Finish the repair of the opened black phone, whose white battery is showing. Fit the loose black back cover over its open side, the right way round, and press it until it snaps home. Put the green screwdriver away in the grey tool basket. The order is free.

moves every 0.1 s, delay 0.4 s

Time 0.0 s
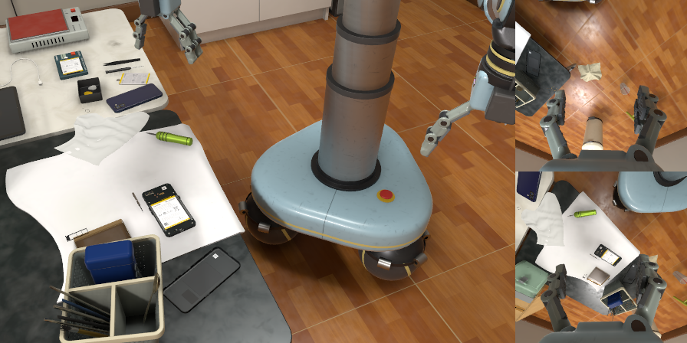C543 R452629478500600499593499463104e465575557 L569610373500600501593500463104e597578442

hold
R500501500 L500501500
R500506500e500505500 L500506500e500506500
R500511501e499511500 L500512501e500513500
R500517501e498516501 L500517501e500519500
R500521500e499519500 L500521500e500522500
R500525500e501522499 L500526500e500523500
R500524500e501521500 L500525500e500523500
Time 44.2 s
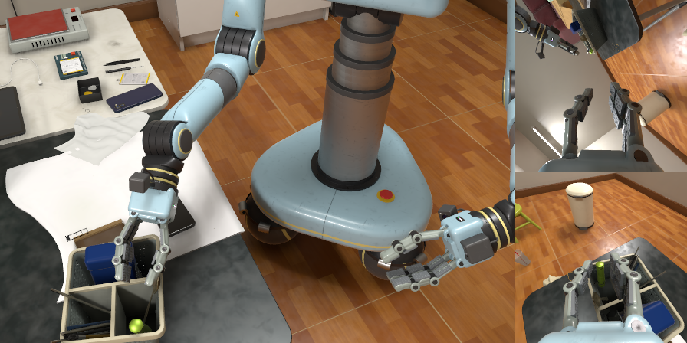C543 R450660363484550415401494515031e488632487 L548657365408533479539582458030e628634451

hold
hold
hold
hold
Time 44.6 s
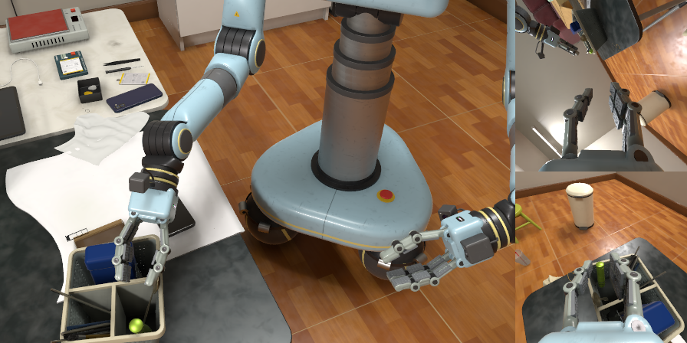C543 R450660363484550415401494515031e488632487 L548657365408533479539582458030e628634451

hold
hold
hold
hold
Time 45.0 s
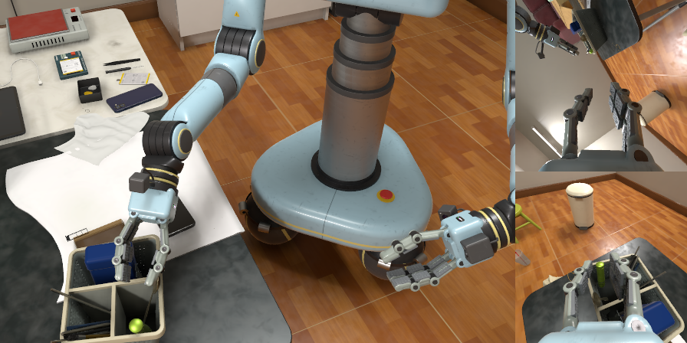C543 R450660363484550415401494515031e488632487 L548657365408533479539582458030e628634451

done
